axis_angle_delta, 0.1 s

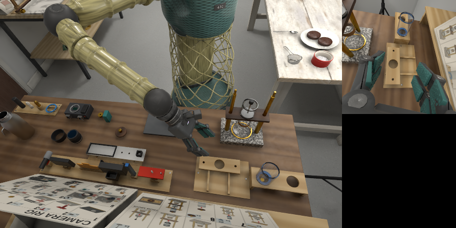R 804 -332 188, 43 51 -75, 76 -65 0, 67. Camera 1103 -476 846, -57 9 -81, 30 95 -11

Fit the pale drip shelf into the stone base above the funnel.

position: 0.0 -1.1 -4.8; rotation: 0.22 -0.23 0.95 7.3
